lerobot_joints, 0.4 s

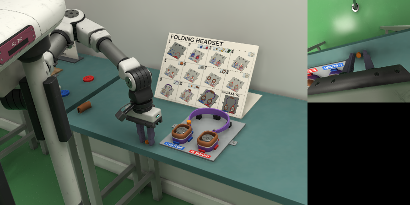R joints -5 102 101 136 90 74 -109, 402 -294 751, 0 0 -100, 35 94 0, 27. Torso joints 526. Base. Camera -683 -715 1546, 82 29 -49, 27 -96 -10
{"j1.pos": -5.1, "j2.pos": 101.6, "j3.pos": 101.0, "j4.pos": 135.7, "j5.pos": 89.6, "j6.pos": 73.9, "j7.pos": -109.3, "grip.pos": 24, "t1.pos": 526.3, "forward.pos": 0.0, "left.pos": 0.0, "turn_left.pos": 0.0}

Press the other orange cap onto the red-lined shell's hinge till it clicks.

{"j1.pos": -5.1, "j2.pos": 101.7, "j3.pos": 100.9, "j4.pos": 135.7, "j5.pos": 89.5, "j6.pos": 73.9, "j7.pos": -109.2, "grip.pos": 0, "t1.pos": 526.3, "forward.pos": -0.1, "left.pos": -0.1, "turn_left.pos": 0.0}
